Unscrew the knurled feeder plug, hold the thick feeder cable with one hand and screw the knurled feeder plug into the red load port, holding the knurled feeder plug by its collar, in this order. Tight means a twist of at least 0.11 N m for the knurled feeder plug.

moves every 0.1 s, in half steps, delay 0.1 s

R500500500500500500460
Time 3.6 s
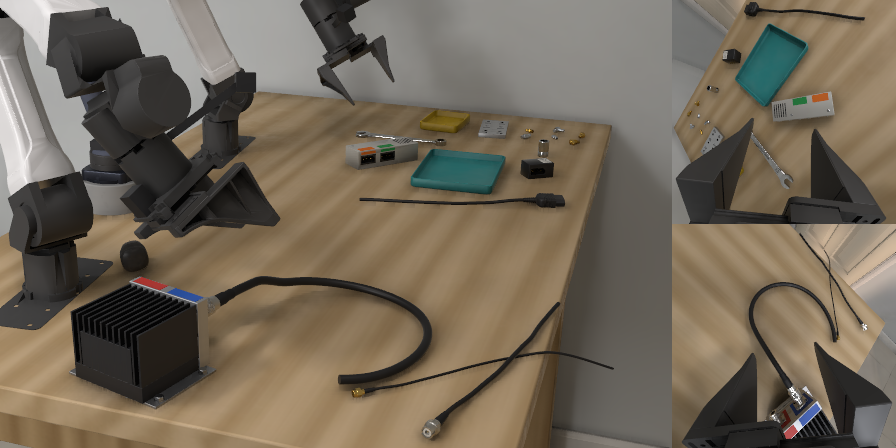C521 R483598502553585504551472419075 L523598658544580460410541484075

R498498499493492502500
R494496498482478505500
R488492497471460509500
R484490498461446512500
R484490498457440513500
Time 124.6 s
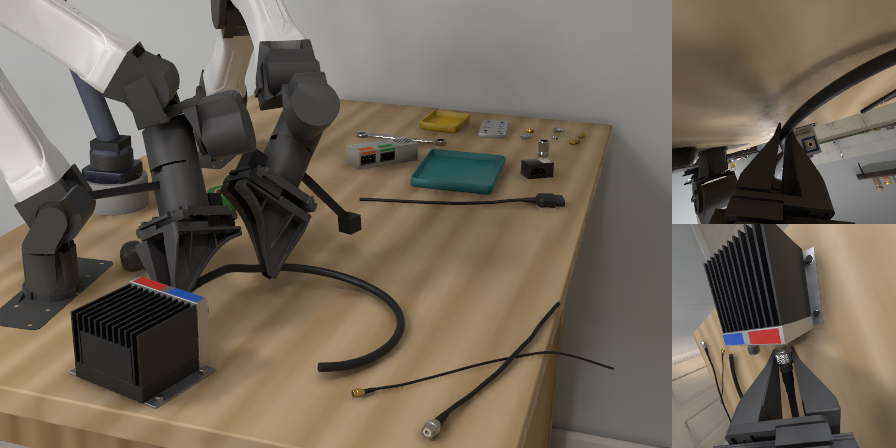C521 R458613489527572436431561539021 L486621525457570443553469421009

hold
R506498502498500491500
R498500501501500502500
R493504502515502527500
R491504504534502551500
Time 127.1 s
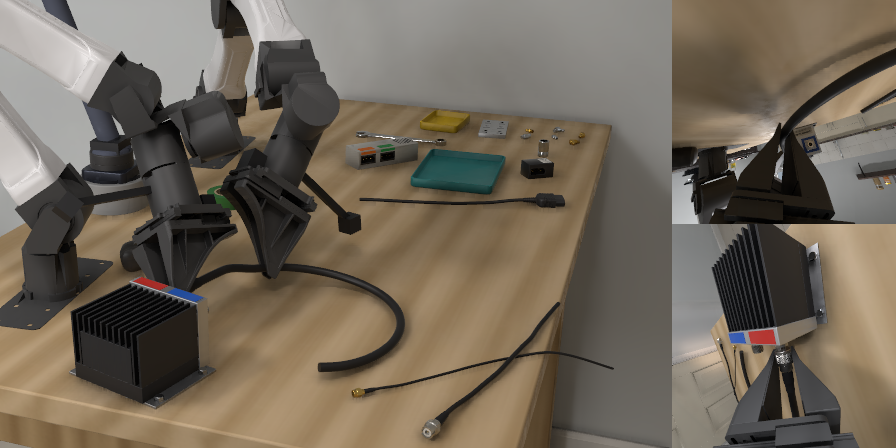C521 R459613489531569435434565538034 L486621525457570443553469421009

R506500502498500491500
R498502499501500502500
R494504500516500525500
R491504504534502551500
R495502505549504569500
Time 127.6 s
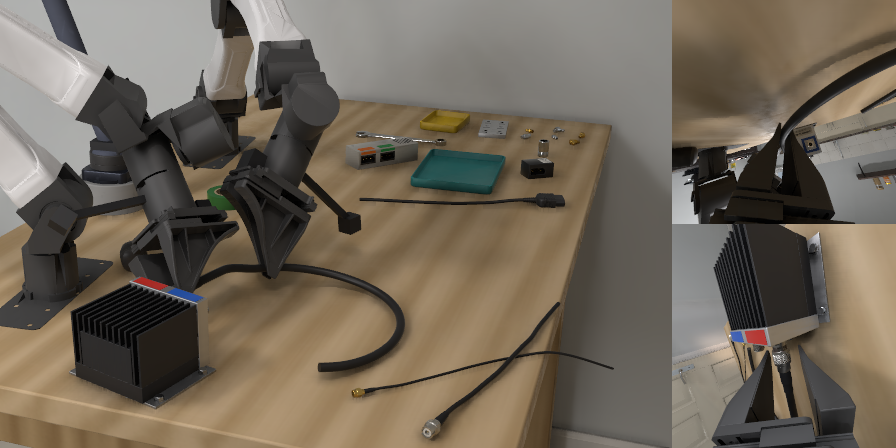C521 R459613490527574438431560541036 L486621525457570443553469421009

R494502507557504580500
R492500508558502584500
R490496506558502584500
R493494504551502578500
R497496503543502564479
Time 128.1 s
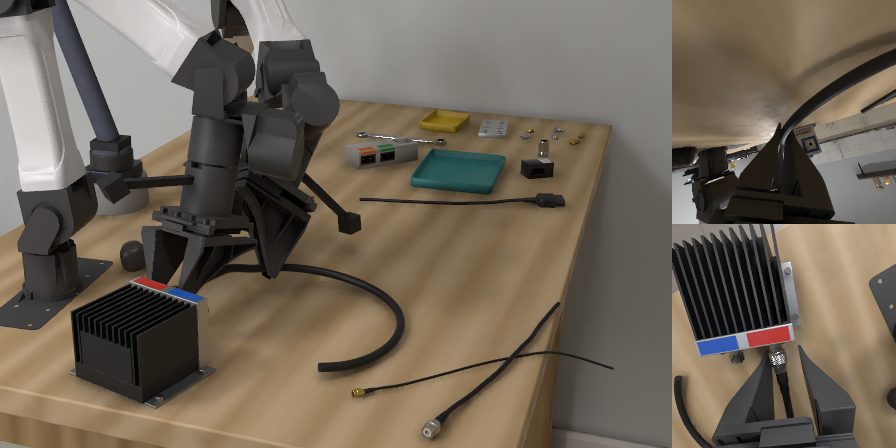C521 R457612491459590484420473553036 L486621525457570443553469421009

R499498502527500538500
R497498503514502518500
R493500504504502507493
R497502503500502500500
R502508501486500475500
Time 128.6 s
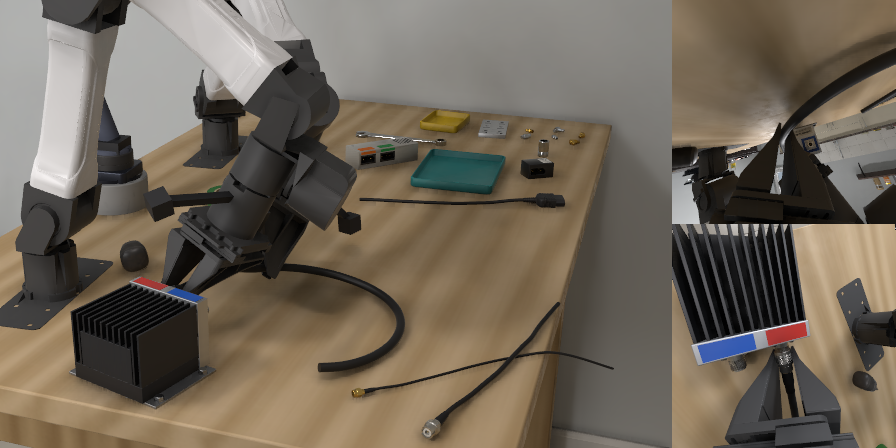C521 R457611491444583493426454549019 L486621525457570443553469421009

R502512499470500450504
R507514496455500428500
R510514494450500418500
R512510493445498412500
R512508493445498412500
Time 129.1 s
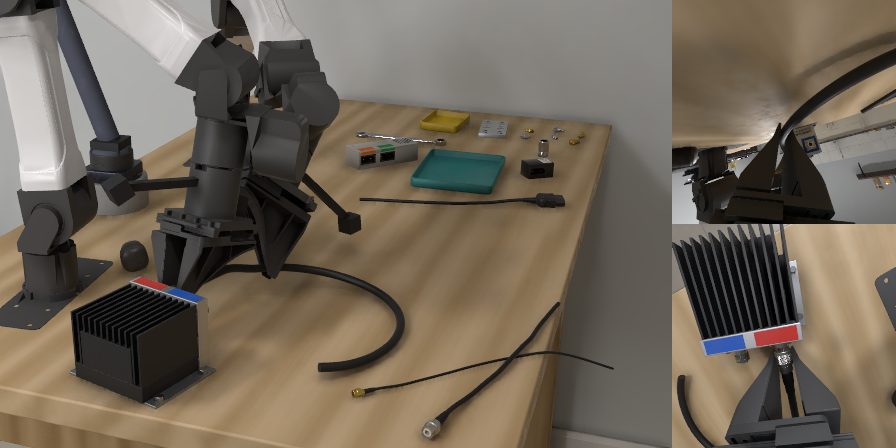C521 R458613490489592463416512553019 L486621525457570443553469421009

R514504495449496420500
R514502495456496432500
R513502499473498453500
R512502501
hold
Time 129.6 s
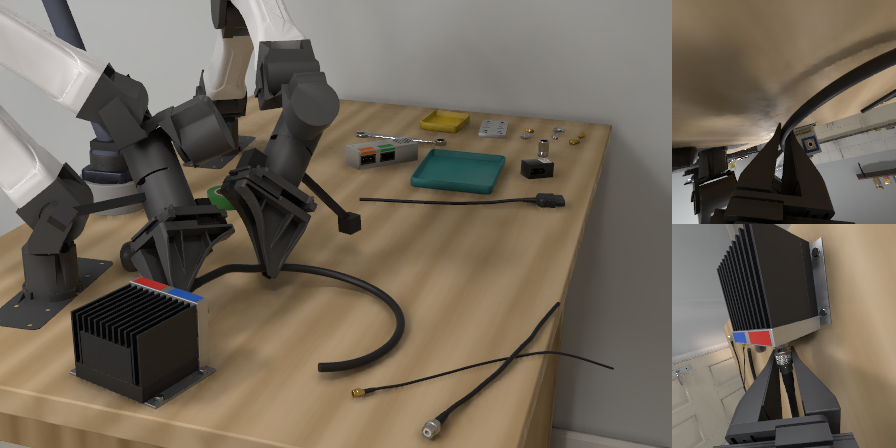C521 R459613489533566433436568536019 L486621525457570443553469421009

hold
R503504503501500496517
hold
hold
hold
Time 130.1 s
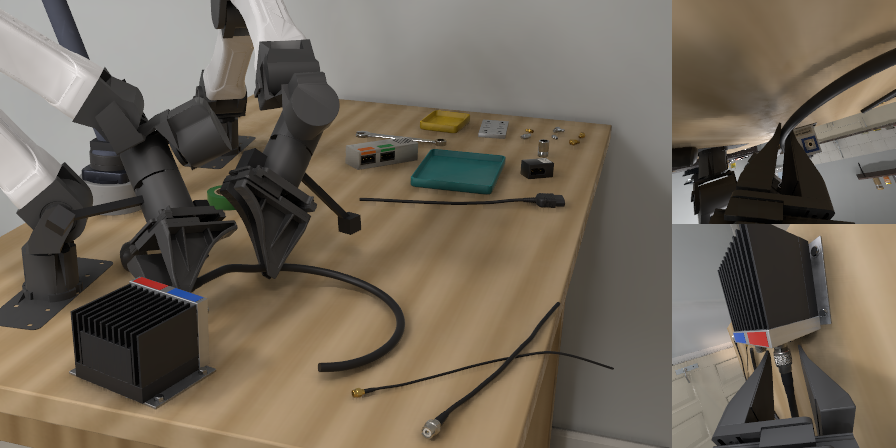C521 R460613489535566433438570536036 L486621525457570443553469421009

R499504502511500513500
R495506503527502536500
R495504505542504559500
R496500507553504572500
R495500509558502582500
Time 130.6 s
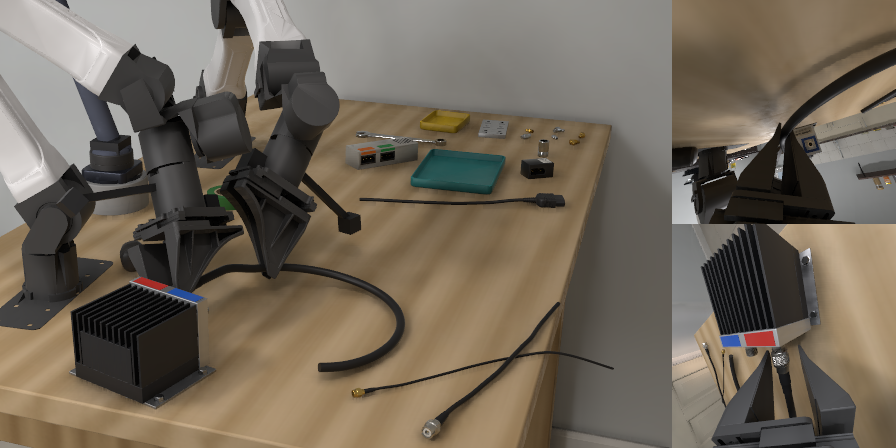C521 R458613490499590457419524553036 L486621525457570443553469421009

R494498509558502584500
R492496506555502581500
R497494503548502573500
R499494502535502553479
R502500501519500528500
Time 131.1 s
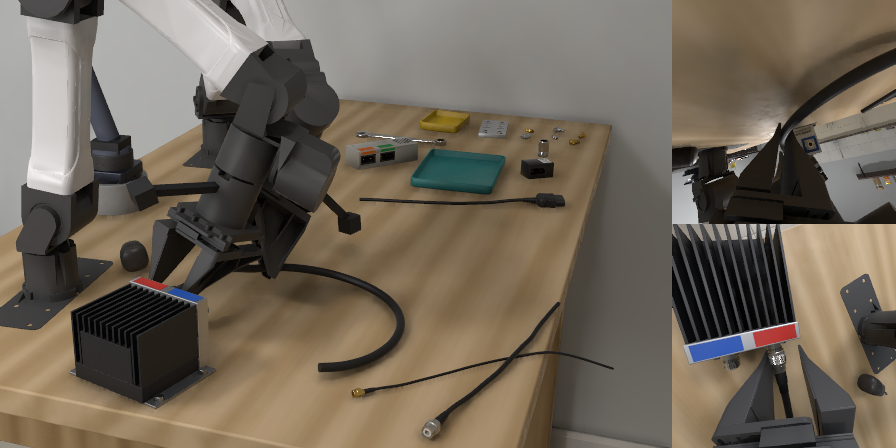C521 R458612491446584493425456549021 L486621525457570443553469421009

hold
R495498503503502503493
R499504502493502488500
R502510499477500463500
R503512497461500438504
